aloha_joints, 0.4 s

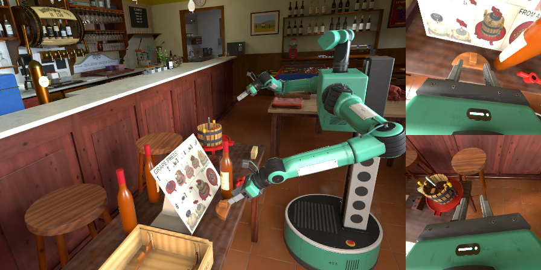R joints 74 39 -64 122 -141 83 60, 628 -100 283, 79 21 -58, 25 -97 0, 33. L joints 105 108 -121 94 -76 26 -25, 468 734 73, 76 1 -65, 2 -100 0, 50. Torso joints 559. Base. Camera 247 1578 665, 34 -87 -35, -94 -35 -6
[1.829, 1.891, -2.119, 1.640, -1.332, 0.447, -0.440, 0.45, 1.300, 0.672, -1.123, 2.133, -2.456, 1.454, 1.046, 0.30, 0.559, 0.000, 0.000, 0.000]

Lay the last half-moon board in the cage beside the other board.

[1.842, 1.781, -2.221, 1.560, -1.242, 0.361, -0.487, 0.45, 1.300, 0.672, -1.123, 2.134, -2.456, 1.454, 1.046, 0.30, 0.559, 0.000, 0.000, 0.000]
